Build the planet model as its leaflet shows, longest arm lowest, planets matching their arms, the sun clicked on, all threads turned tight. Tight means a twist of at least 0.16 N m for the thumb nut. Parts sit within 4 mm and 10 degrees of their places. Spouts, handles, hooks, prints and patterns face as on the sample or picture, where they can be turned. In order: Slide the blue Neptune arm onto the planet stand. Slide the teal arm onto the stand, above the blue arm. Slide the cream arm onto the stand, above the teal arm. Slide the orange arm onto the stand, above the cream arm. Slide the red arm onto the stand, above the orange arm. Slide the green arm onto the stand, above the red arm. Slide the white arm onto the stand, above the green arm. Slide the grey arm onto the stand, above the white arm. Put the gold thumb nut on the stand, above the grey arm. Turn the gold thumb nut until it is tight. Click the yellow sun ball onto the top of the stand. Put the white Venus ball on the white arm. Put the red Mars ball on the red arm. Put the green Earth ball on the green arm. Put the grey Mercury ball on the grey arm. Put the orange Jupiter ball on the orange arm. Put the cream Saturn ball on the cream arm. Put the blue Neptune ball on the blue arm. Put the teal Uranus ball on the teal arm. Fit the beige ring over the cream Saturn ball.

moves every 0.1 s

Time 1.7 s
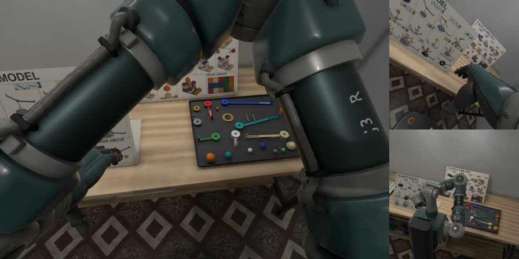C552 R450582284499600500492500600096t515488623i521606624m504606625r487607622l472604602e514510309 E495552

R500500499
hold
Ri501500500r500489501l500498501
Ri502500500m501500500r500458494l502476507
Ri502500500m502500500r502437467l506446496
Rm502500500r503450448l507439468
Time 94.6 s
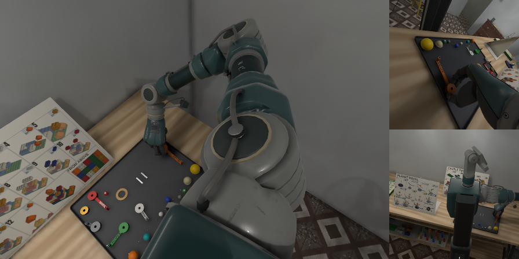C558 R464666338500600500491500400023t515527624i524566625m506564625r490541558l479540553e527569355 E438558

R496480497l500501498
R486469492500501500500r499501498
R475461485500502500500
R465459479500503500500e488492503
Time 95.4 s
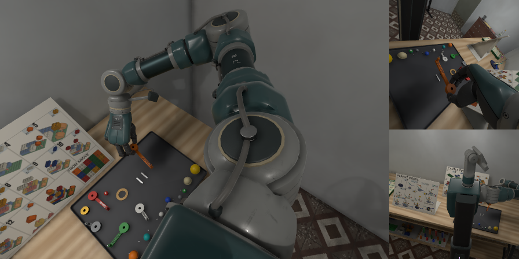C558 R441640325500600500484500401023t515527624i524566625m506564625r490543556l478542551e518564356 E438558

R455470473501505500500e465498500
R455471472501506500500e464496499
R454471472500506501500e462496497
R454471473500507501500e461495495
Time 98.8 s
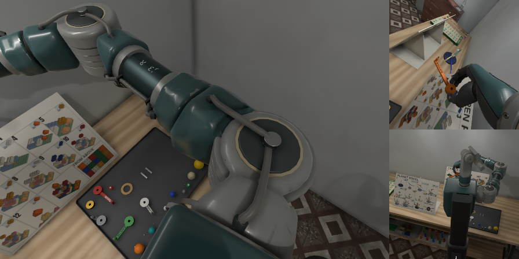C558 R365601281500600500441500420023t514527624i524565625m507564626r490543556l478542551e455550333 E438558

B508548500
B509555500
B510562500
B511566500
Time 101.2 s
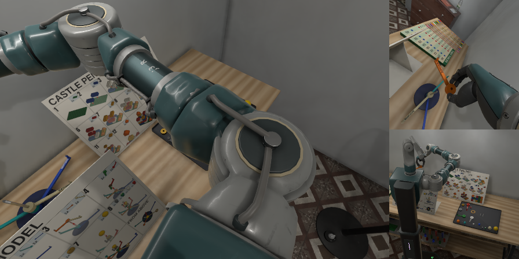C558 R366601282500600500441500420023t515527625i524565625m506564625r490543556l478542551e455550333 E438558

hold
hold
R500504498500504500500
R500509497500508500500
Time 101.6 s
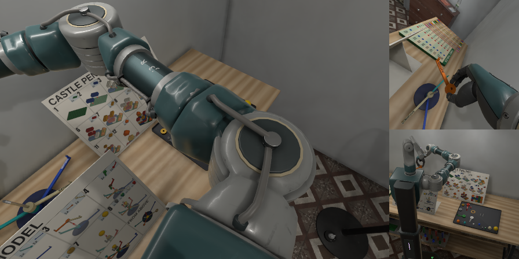C558 R366602282500600500438500422023t516527625i523566625m506564625r490543556l478542551e455550333 E438558

R500515496500514500500
R500518496501518500500t500515496m500494498
R500521495501520500500
R500521495500520500500e499494499
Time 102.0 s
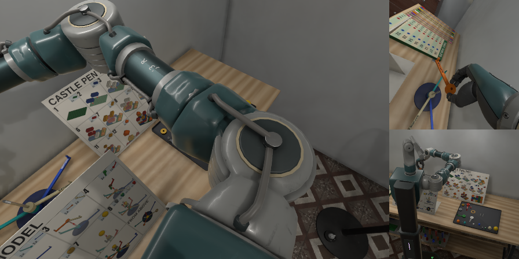C558 R366610280500600500421501439023t516527625i523566625m506564625r490543556l478542551e456550334 E438558

R500521495500519501500
R500520495500519501500
R500516495500515500500
R500512496500511500500
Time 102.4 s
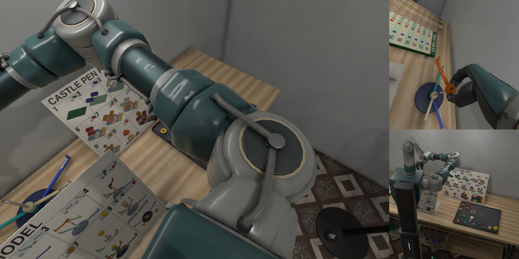C558 R365617279500600500409500458023t516527625i523565625m506564625r490543556l478542551e455547333 E438558

hold
R501502498
hold
hold
R501499499500501500500
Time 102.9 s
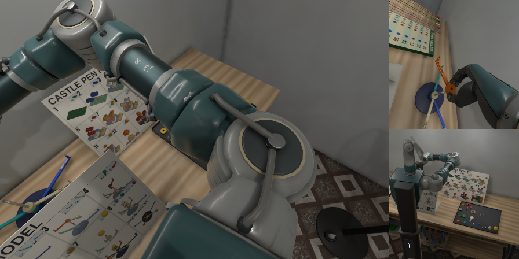C558 R365618279500600500408500461023t516527625i523565625m506564625r490543556l478542551e454547332 E438558

hold
hold
hold
Rt500514496 E508498
E532493
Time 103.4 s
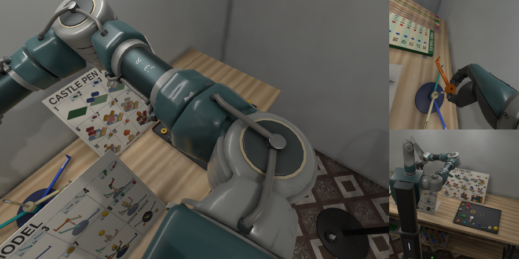C558 R366618281500600500407500463023t515527625i523565625m506564625r490543556l478542551e456547333 E439558

E566486
E599479
E618476
E618476
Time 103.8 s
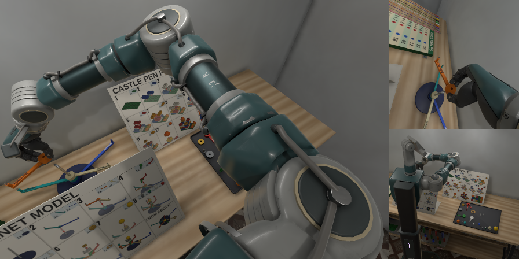C553 R391619324500600500400500499023t515527624i523565625m506564625r490543556l478542551e494548340 E460553

E597480
E562487
hold
hold
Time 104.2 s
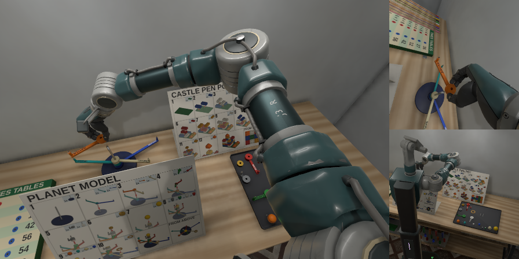C550 R419620349500600500403500526023t515527624i523565625m506564625r490543556l478542551e522549336 E476550

hold
hold
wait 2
R499504499500497500500
R500509500499493500500
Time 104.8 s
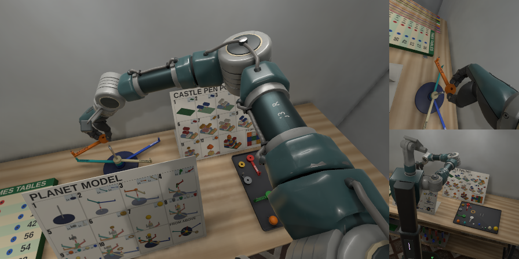C550 R419621349500600500403500524023t515527624i523565625m506564625r490543556l478542551e523549336 E476550

R500514500498491500500
R500514500498492500500e497516500
R500514499499495500500e497512499
R500513498e497509500
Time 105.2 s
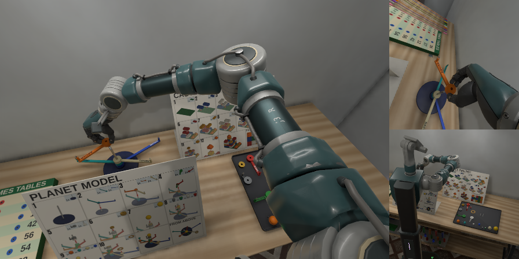C550 R420628350500600498401500515023t515527624i523565625m506564625r490543556l478542551e522556336 E476550

R500512498e499507499
R500513498
R499510500
R500517498500500500500
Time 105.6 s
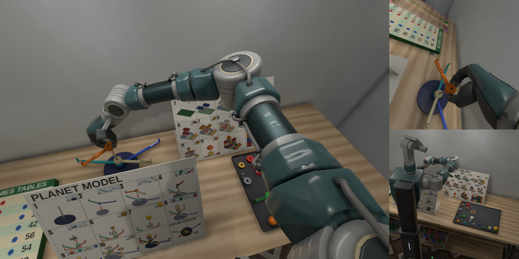C550 R420633350500600498401500515023t515527624i523565625m506564625r490543556l478542551e521559336 E476550

R500520498
R500524498499500500500
R500527499496500501500
R500528499494500501500
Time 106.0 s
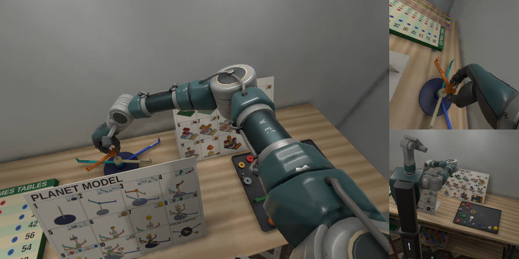C550 R420643350499600494401500515023t514527624i523565625m506564625r490543556l478542551e520566335 E476550

R500528499493500501500
R500525499493500501500e494525494
R500520498
R500513498
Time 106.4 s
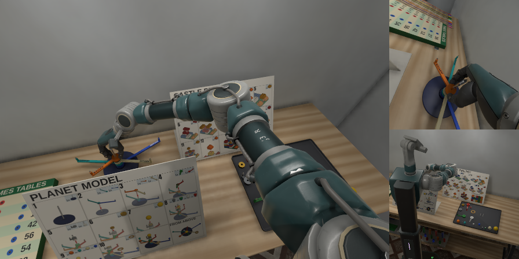C550 R420652350498599487401500515023t514527624i523565625m506564625r490543556l478542551e519574333 E476550

R500506498500500500500
hold
hold
R500499498t501511497i500494498m500495498
R500498499t500504499i500498499m500498499
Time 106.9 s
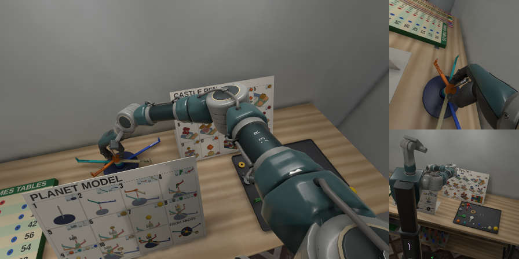C550 R420653350498599487401500515023t514527624i523565625m506564625r490543556l478542551e518576332 E476550

Rt500499500i500501500m500501500
Rt500499500i499501500m500501500
Rt500498500i499502500m500502500
Rt500498500i500502500m500502500
Rt500496500i500504500m500504500
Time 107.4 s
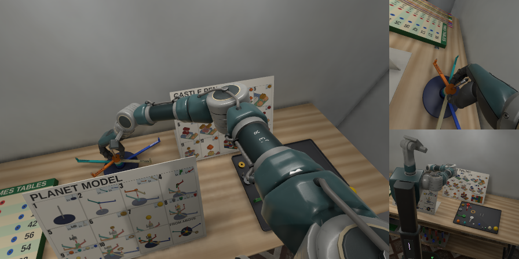C550 R420653350498599486401500515029t514524624i523568625m506568626r490543556l478542551e518575333 E476550

Rt501498500m500504500r500499502l500499501
Ri501502500r500499504l500498504
R500499499r500498507l501497504
Rl501499505
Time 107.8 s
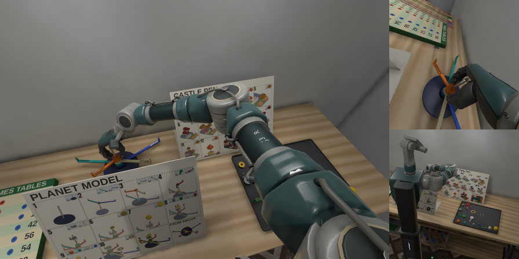C550 R420652350498599486401500515034t514522624i523571625m507571626r490541561l478539555e518575333 E476550

hold
Rr500500502l500500503
Rr500500502
Rr500500502l500500502
R500498499i500501500m500501500r500500502
R500496499
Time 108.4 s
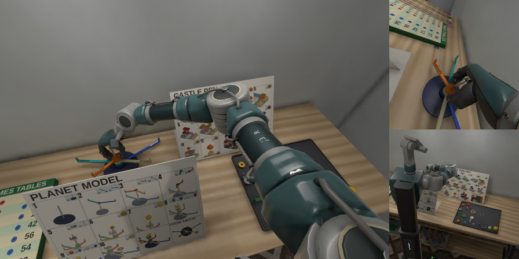C550 R420652350498599486401500515034t514522624i524571625m507571626r490540565l478539559e519575333 E476550

R499490498501500500500
R499482497504500499500
R500474497507500499500
R500469497508500499500e501468507
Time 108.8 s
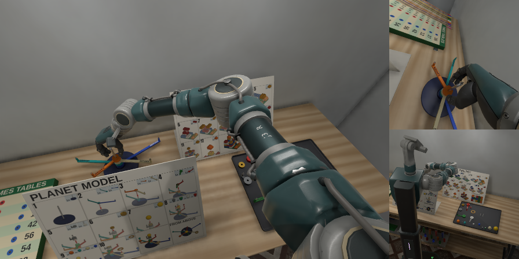C550 R420646350499600491401500515035t514522624i524572625m507572626r490540566l478539559e520570334 E476550

R500467497507500499500e503469505
R499465498e503474503
R501465498
R503464499500501500500
